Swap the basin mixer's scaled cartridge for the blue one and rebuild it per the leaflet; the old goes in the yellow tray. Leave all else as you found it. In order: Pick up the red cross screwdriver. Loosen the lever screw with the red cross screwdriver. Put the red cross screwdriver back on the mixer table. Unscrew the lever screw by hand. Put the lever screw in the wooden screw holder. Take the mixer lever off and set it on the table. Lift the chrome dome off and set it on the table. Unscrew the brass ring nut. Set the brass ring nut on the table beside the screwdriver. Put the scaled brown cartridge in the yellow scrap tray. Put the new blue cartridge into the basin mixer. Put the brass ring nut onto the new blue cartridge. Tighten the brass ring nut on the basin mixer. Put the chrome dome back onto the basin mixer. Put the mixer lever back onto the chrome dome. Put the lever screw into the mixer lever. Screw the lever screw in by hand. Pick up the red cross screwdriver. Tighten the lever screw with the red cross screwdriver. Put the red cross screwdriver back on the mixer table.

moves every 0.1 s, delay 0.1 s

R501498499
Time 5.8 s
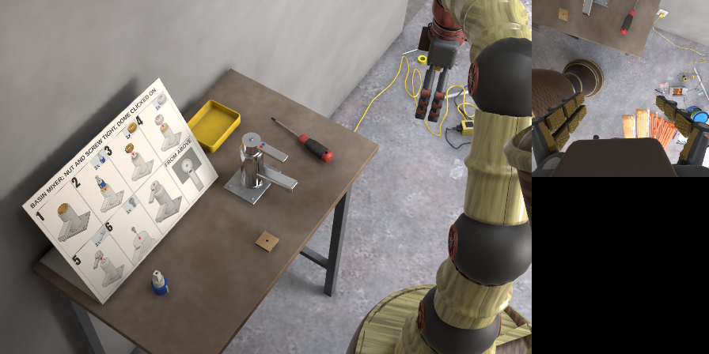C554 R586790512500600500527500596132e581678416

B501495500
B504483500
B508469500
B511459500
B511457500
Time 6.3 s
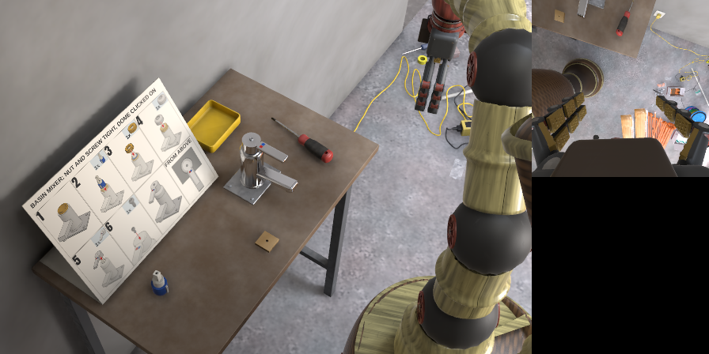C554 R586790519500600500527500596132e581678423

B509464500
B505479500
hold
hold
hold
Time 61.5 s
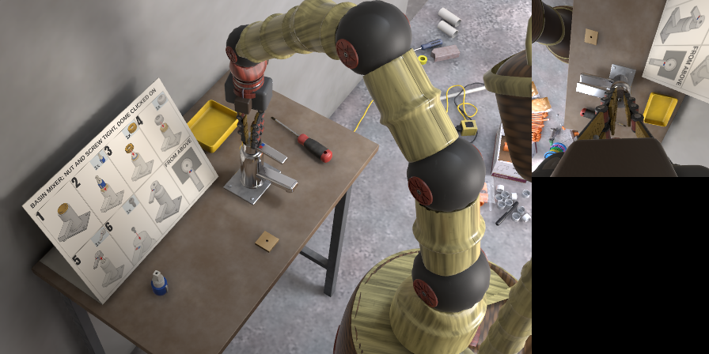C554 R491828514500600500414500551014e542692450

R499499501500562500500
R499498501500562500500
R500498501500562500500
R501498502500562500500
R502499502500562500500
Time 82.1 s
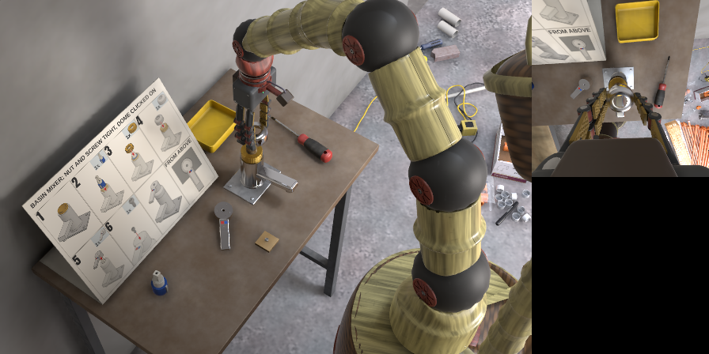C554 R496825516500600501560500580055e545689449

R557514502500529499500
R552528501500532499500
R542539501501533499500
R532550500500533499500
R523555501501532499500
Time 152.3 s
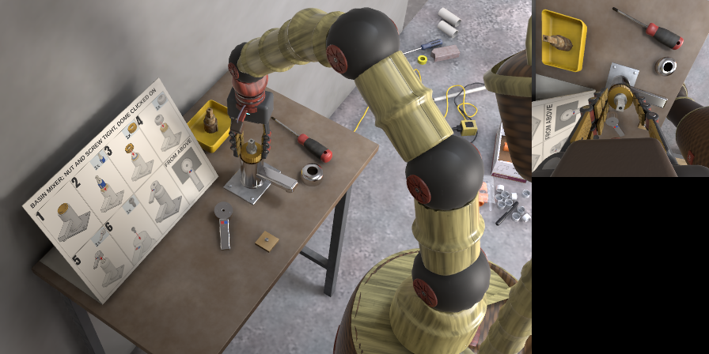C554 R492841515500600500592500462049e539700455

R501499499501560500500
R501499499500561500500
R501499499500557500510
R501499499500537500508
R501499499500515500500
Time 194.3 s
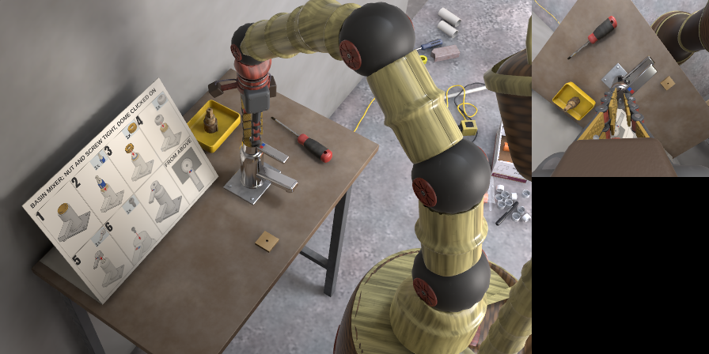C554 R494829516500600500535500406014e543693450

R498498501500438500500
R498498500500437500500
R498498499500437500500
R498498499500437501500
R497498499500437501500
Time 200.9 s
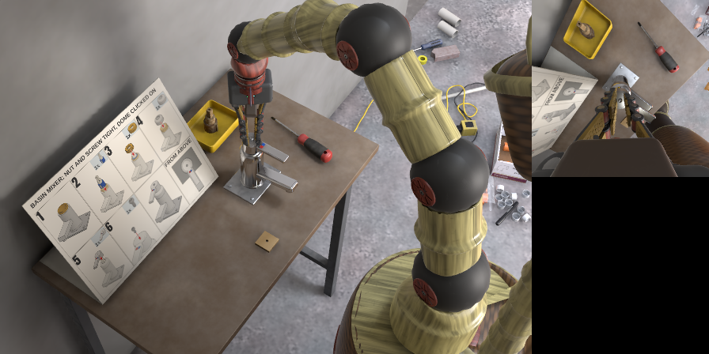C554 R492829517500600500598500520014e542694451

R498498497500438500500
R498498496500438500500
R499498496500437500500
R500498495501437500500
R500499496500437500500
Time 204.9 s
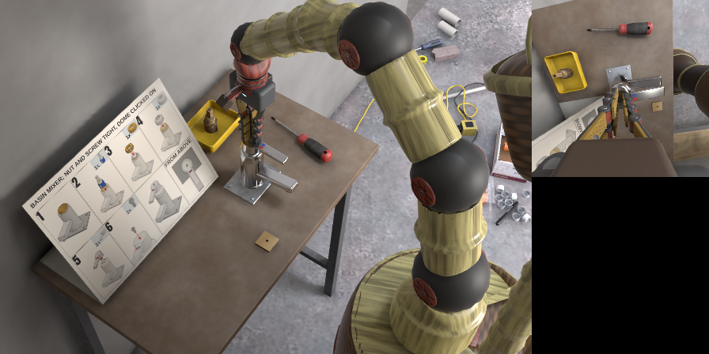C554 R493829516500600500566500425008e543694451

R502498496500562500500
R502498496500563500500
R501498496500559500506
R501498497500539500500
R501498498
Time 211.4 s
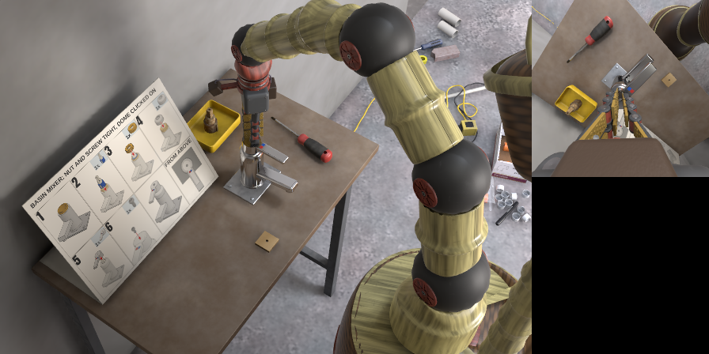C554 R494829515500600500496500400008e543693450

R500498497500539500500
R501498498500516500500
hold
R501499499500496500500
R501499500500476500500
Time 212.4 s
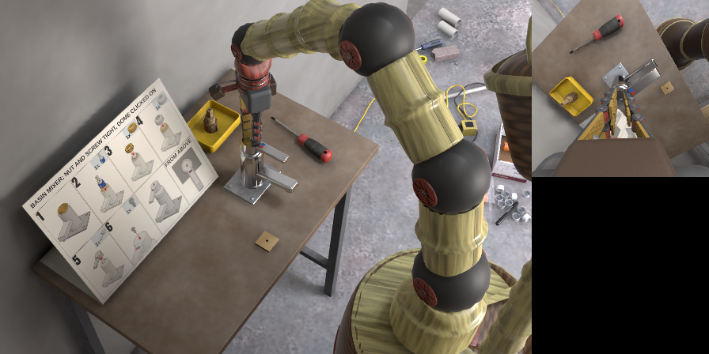C554 R493829516500600500545500410014e543694450

R498499500500437500500
R498498500501438500500
R497498500501437500500
R497498499500437500500
R497498498500437500500
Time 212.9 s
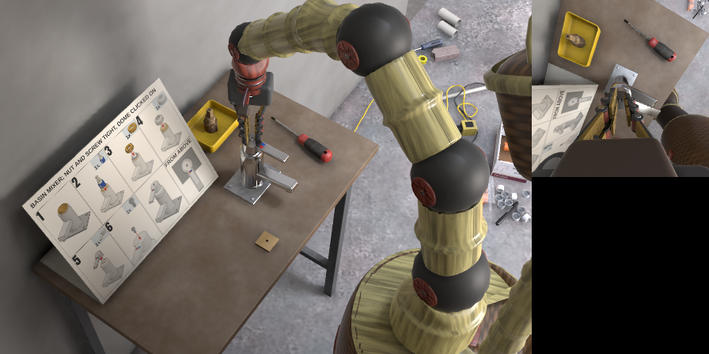C554 R492829517500600500600500498014e542694451

R498498498500438500500
R498498497500438500500
R499498496500437500500
R499499496500437500500
R500499496500437500500
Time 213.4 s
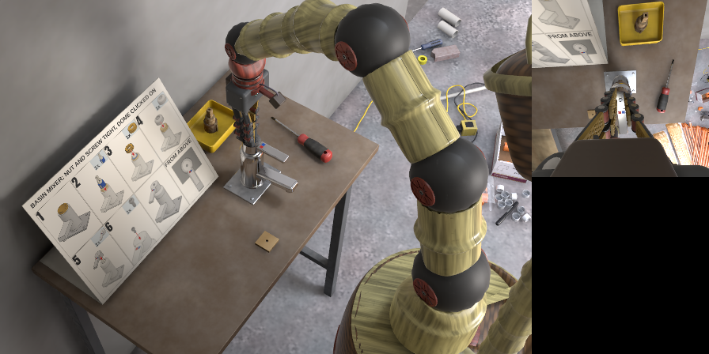C554 R491829516500600500549500587014e542694451

R500498496501437500500
R501498496501437500500
R502498495500438500500
R503499496500438500500
R503499496500438500500
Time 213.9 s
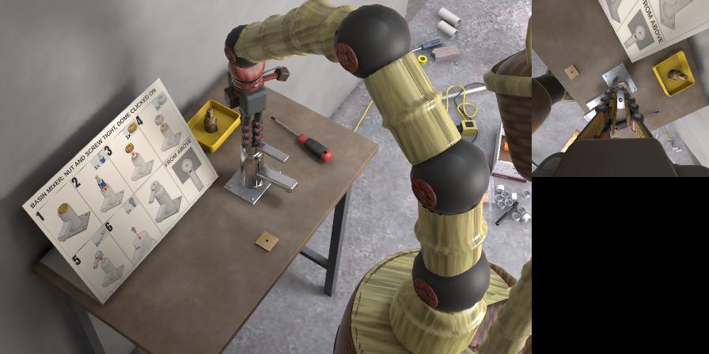C554 R491829515500600500446500584014e542694450

R504499497500437500493
R504498497500437500500
R504498498500441500500
R502498498500462500500
R501499498500484500500
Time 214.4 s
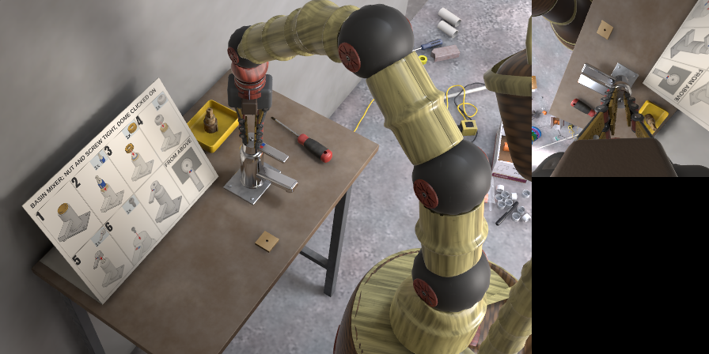C554 R492829514500600500400500495014e543693449

hold
R501499499
hold
R501498499
hold
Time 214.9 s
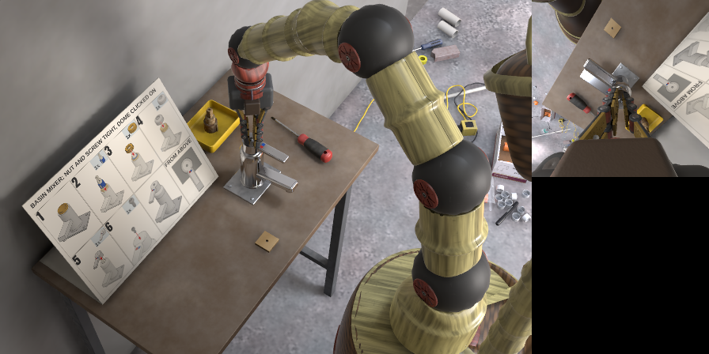C554 R492829514500600500401500490008e543693449

R501498499500500500497
Re497498503
hold
hold
R500498499500524500500
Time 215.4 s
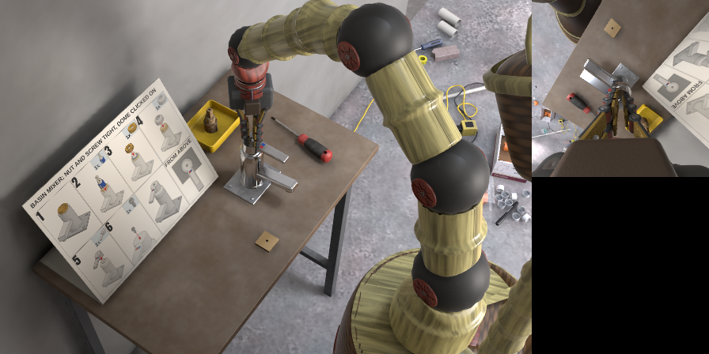C554 R492829514500600500401500489008e542693450

R499498499500548500500
R498498500500562500500
R498498501500562500500
R499498501500563500500
R499498502500563500500
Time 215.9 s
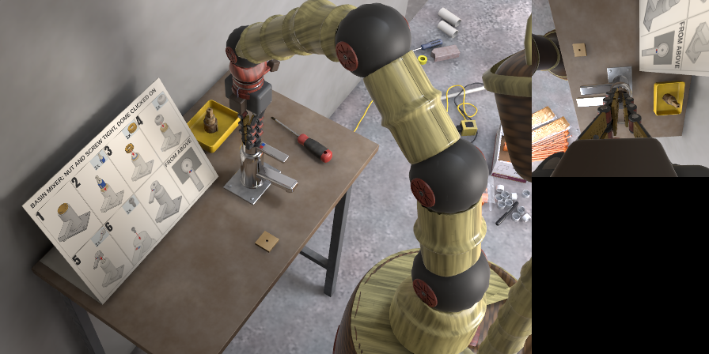C554 R491829514500600500426500567007e542693450

R500498502500563500500
R501498502500563500500
R501498502500563500500
R502498502500562500500
R503498502500562500500
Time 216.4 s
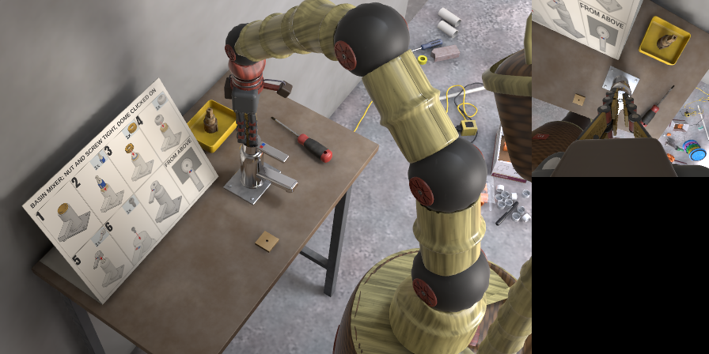C554 R490829516499600500525501597008e542694451

R503498501500563499500
R504498501500563499500
R504498500500563500500
R504498499500562500500
R504498499500562500500
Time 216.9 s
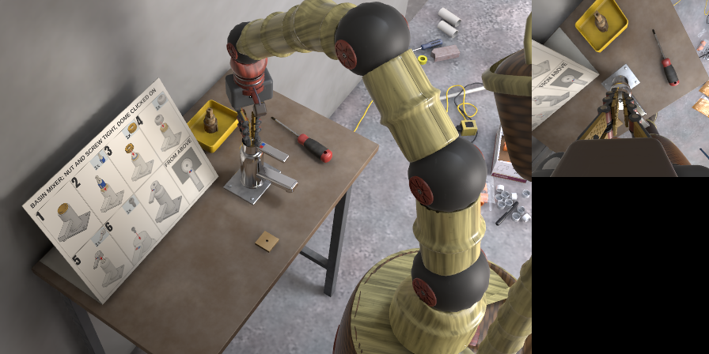C554 R492829517500600500597500523008e542694451

R504498498500563500500
R504498497500563500500
R504498497500563500500
R503498496500562500500
R502498496500563500500
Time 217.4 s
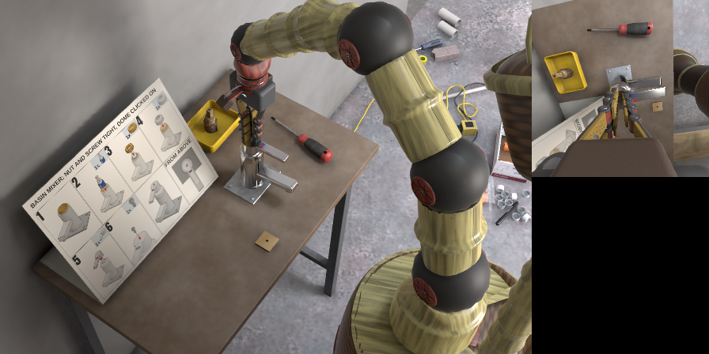C554 R493829516500600500566500425008e543694451

R502498495500563500500
R501498495500563500500
R500498496500558500500
R500498497500538500500
R501498498500517500500
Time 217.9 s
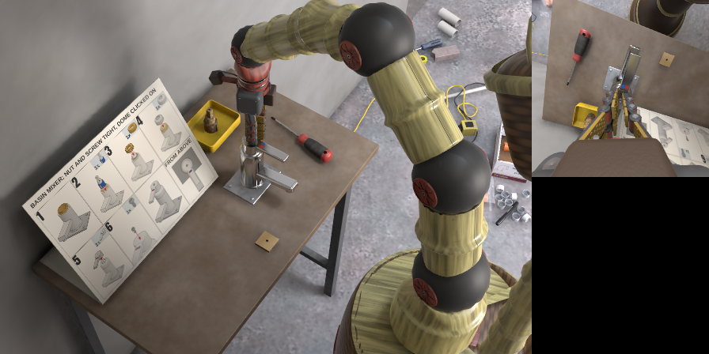C554 R493829515500600500469500405008e543693450

R501498499
hold
hold
R501498499500500500508
hold
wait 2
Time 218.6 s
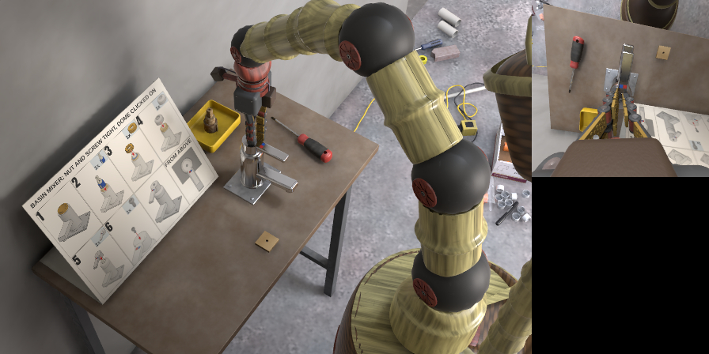C554 R493829515500600500462500407008e543693450

hold
hold
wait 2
R501493498500499500540
R503487500500498500500
R512483505501493501500
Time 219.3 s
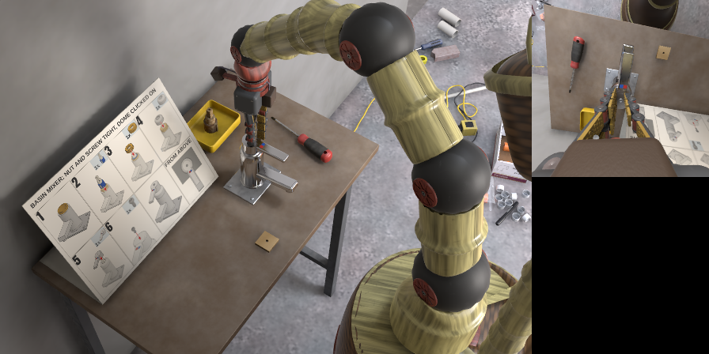C554 R494829515500600500463500407016e543693450

R523484511502485502500
R531489515505471504500
R533494517507459504500
R532499516509453503500
R528501516511452502500
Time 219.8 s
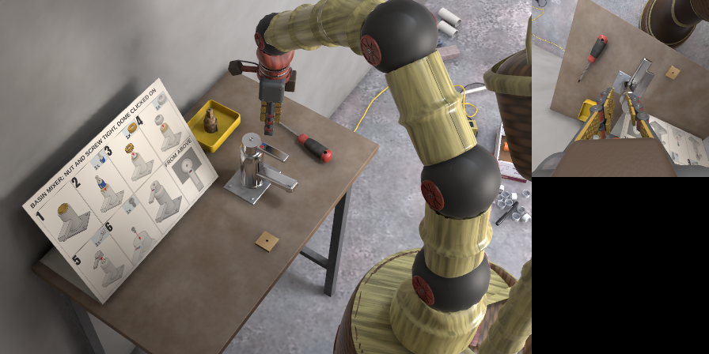C554 R504823521495600505499505400031e551689447

R527504514512454501500
R526505513512455500500
R525507512512457499500
R523509511513459498500
R521511510513461498500
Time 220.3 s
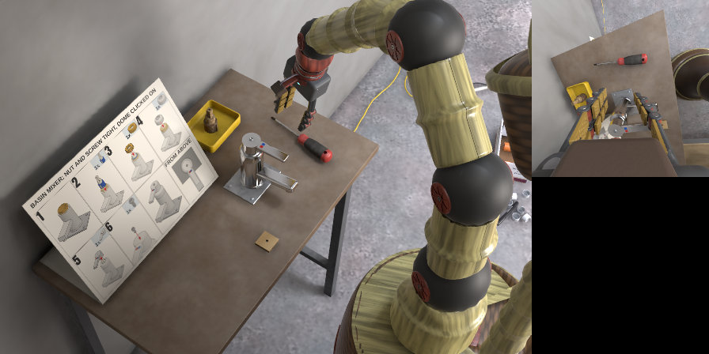C554 R517826528484598515569522431055e560688447

R519513509514462497500
R517514509514464497500
R515517507514464496500
R513518506515464495500
R512521505516464494500
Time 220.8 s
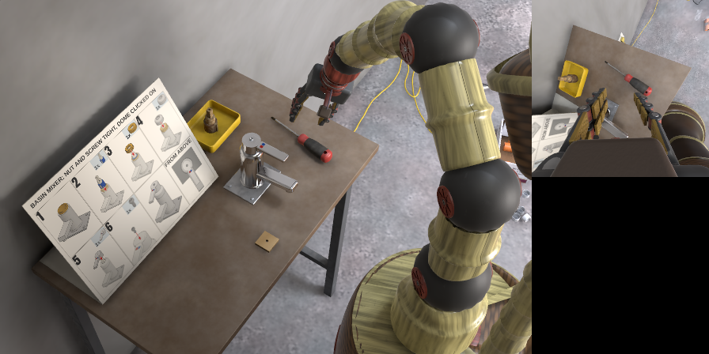C554 R526834534475594524596527493055e565693448

R511522504518464494500
R509524504519463493500
R507527502518466493500
R505530501515472494500
R503529500511480496500
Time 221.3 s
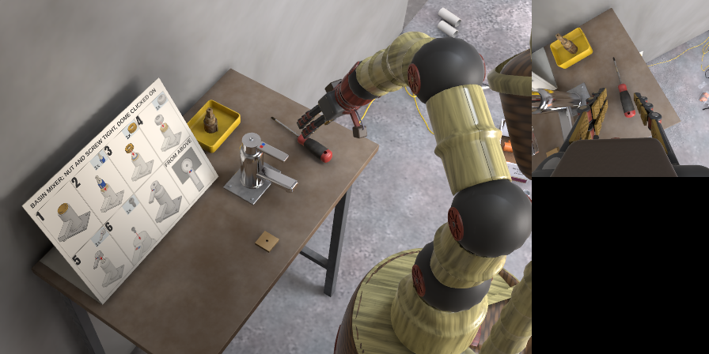C554 R531846537467589533582510556055e570708445

R502521500506489498500
R501511499503496499500
hold
hold
hold
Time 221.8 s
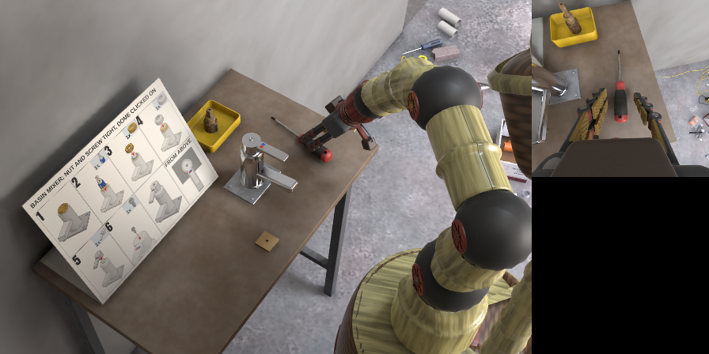C554 R532856537464587535571500571055e571719443

R500499499
hold
R500504499e498502506
R500511498e497505510
R501519498e497510513
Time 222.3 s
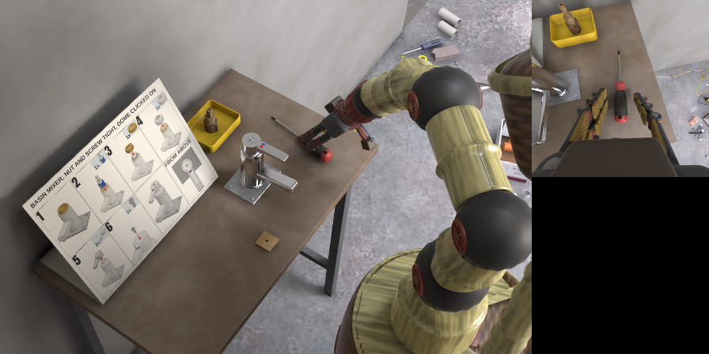C554 R532857537464587535571500571055e571719444

R501522499500500500467e497513515
R501518499e497511512
R500510499e498507508
R501504499e499503505
hold
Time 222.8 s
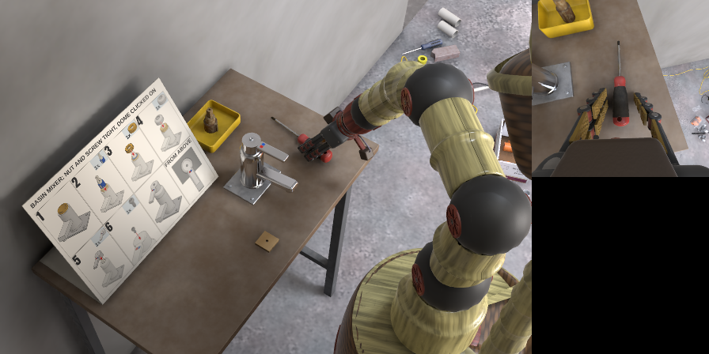C554 R532867537465587535571500571050e570724449

R501498499
hold
hold
hold
hold
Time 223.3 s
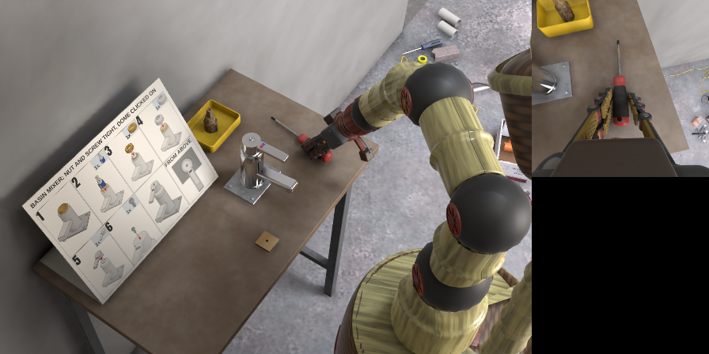C554 R532867537465587535571500571033e570724450

R500492499
R500483499
R500468499501498499500
R501456498502494497500
R500445498504485493500
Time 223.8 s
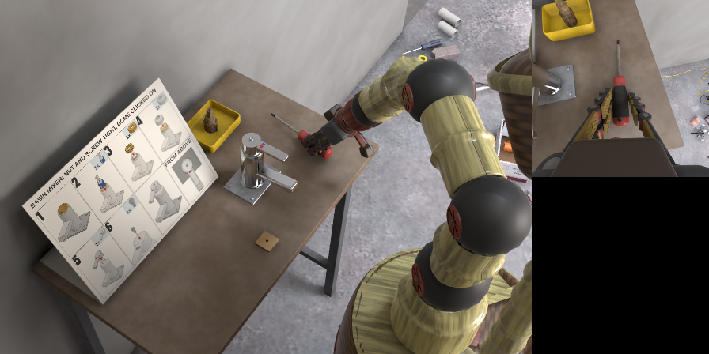C554 R532861537465587535570500571032e570719448

R498441497505475489500
R496440496508465484500
R495440495510459482500
R494440494512456481500
R492440493514455480500
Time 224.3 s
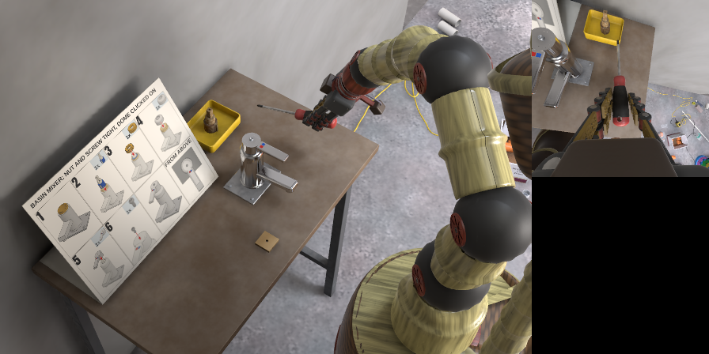C554 R530834536468590530529479593032e571700440

R489441491517456479500
R486443490520457479500
R483447488523460478500
R481451486525463478500
R479458485525468478500
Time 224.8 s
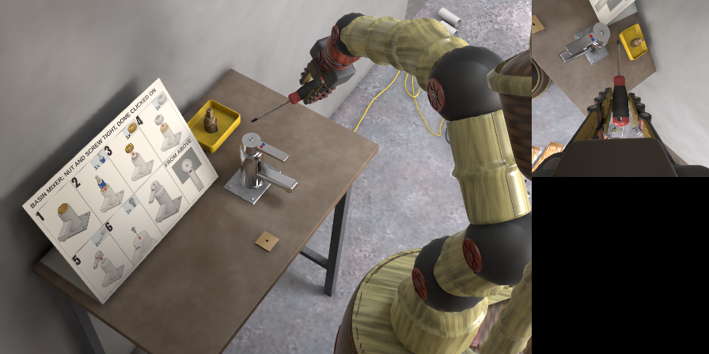C554 R524806532477590537450456575032e572689422

R477465485524472478500
R477473485523476479500
R476478485522478479500
R475482483521480479500
R472484482521481477500
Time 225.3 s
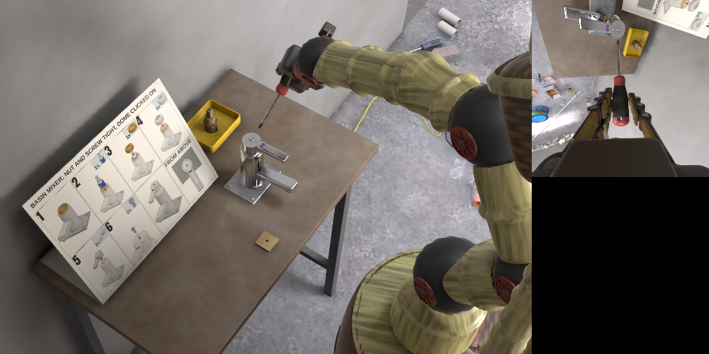C554 R512790524485576563409464522032e576689405

R469489480519484477500
R466493479517487480500
R468499480512491486500
R475507484507494492500
R485511490503497496500
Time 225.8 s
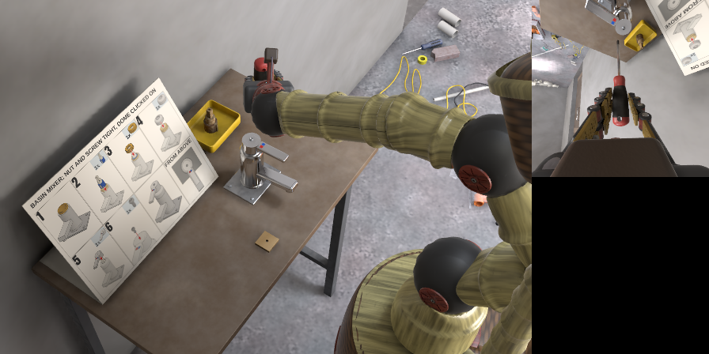C554 R496786514491558581400496492032e577699402

R495511495
R500507498
hold
hold
hold
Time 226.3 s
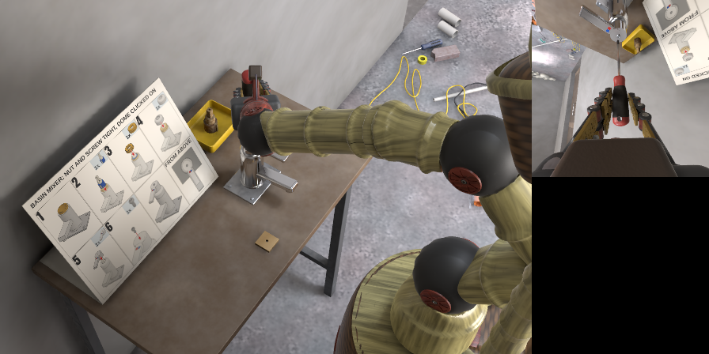C554 R492791512491556582401500489032e575701403

hold
hold
hold
R502499501
hold
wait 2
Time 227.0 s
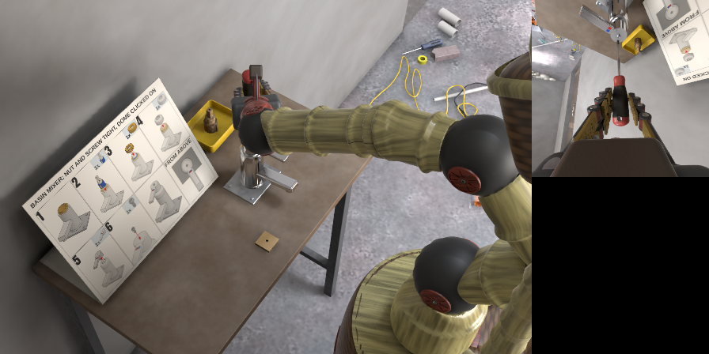C554 R492791512491556582401500489032e574701404

R500501498
R500505498
R500507498
R500507499
Re501506499
R502501499499500500500
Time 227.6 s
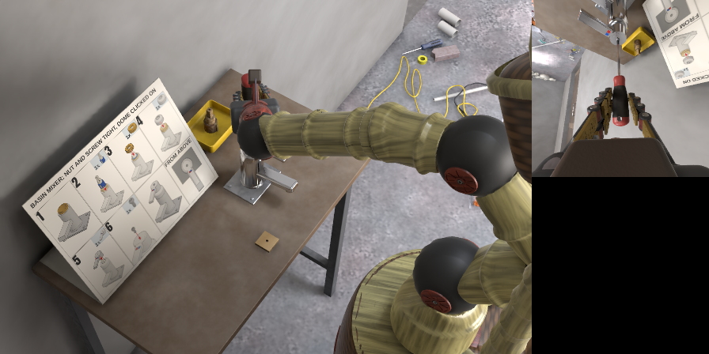C554 R492794512491556582401500489032e574702404

hold
hold
hold
R500500500499504500500
R500500500499509500500e485503508
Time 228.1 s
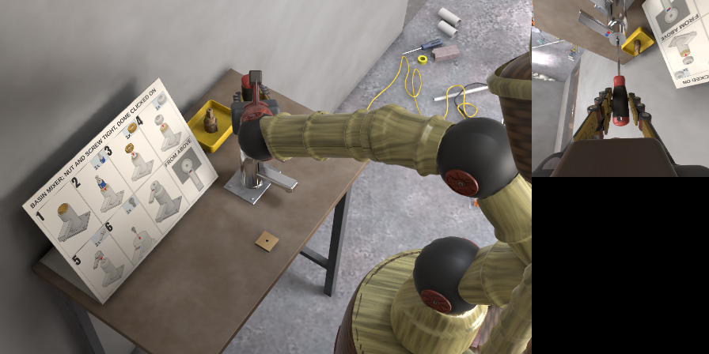C554 R492794511491556582401500489032e574703404

R498500500499516500500
R498501500500522500500
R498501501500526500500
R498501502500527501500
R499501502500528501500
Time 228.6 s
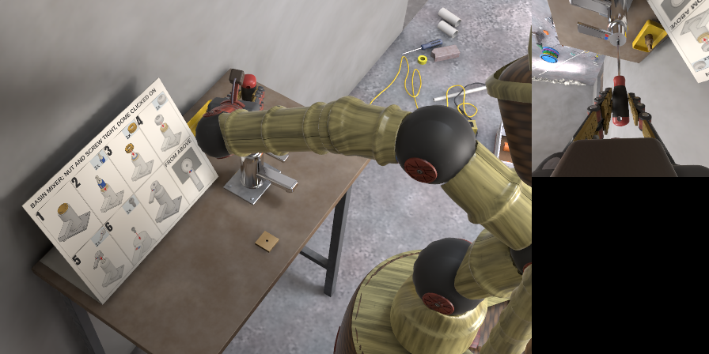C554 R490794512519556580403501522032e560704411

R499501502501528502500
R499502502501528502500
R499502502501528501500
R499502503501528501500
R500502503501528501500
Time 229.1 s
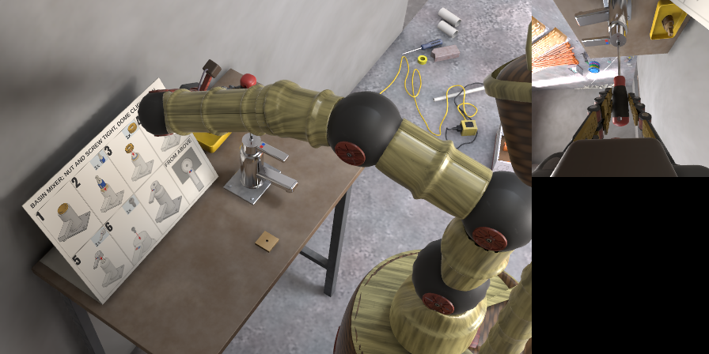C554 R489794513554556563423501564032e538710423

R501502503501528502500
R501502503501528502500
R501502504501529501500
R502502504502529501500
R502502503502527501500
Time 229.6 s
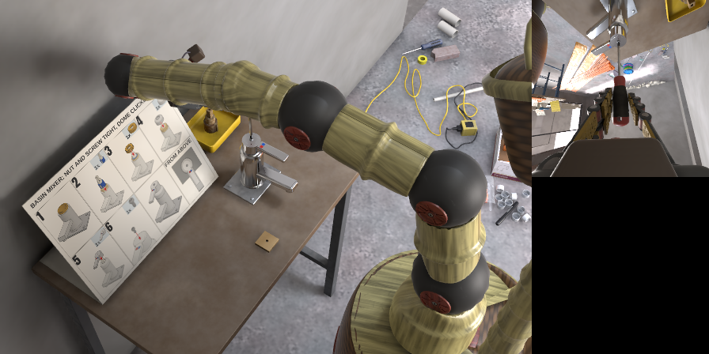C554 R488794514576557532461502592032e521720437

R503502503502524501500
R503502502501519501500
R503502501501513501500
R503502500502508501500
hold
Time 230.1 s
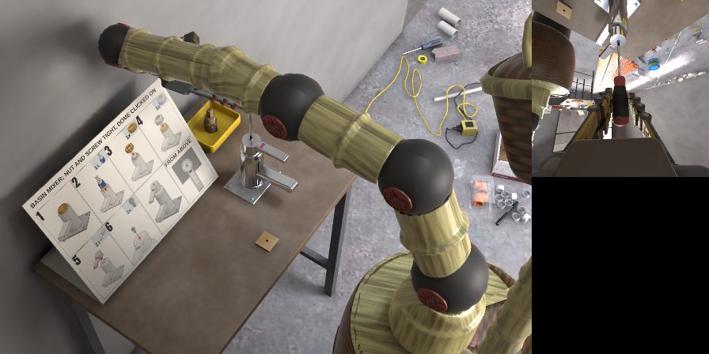C554 R487794516582557509489501599032e514729449

hold
hold
R503495500
R505489501
R514482505502503502500
R525477509503504503500
